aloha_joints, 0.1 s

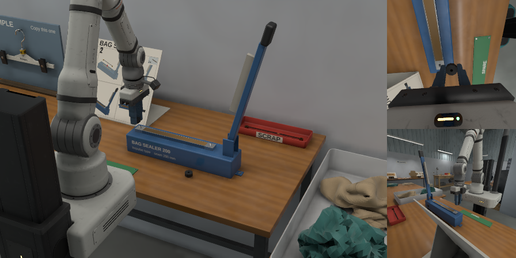R joints -8 18 131 -1 32 -80, 435 48 938, -1 -1 -100, -100 3 1, 25. Torso joints 521. Base. Camera -928 -827 1803, 78 38 -49, 43 -90 -1
[-0.132, 0.316, 2.290, -0.010, 0.550, -1.403, 0.23, 0.521, 0.000, 0.000, 0.000]

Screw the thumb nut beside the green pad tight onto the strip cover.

[-0.143, 0.395, 2.199, -0.007, 0.559, -1.394, 0.14, 0.521, 0.000, 0.000, 0.000]
